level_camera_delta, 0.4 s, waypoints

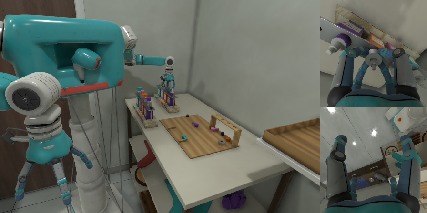R -227 328 308, 0 100 0, 75 0 66, 126, tips 0 -73 123, 72 0 123, 0 72 123, -72 0 123. L 78 405 1271, 0 100 1, -99 0 -11, 29, tips 0 21 123, 22 0 122, 0 -21 123, -21 0 123. Base. Camera 542, 2 40 92, 100 -4 0

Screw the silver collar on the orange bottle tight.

R500501500t500500500i500500500m500500500r500500500 L500500500500565501486t500491496i488500495m500514494r513500494 B500500501
